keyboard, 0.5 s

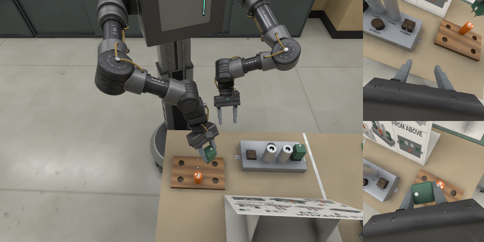R 81 799 454, 29 87 -40, -80 0 -59, 40. L 184 862 670, 6 77 -64, -99 -1 -11, 58. Camera 967, -3 79 62, 100 4 0

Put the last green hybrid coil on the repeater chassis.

R> d80 f7 w25 q19 x10 L> a14 f11 w1 q1
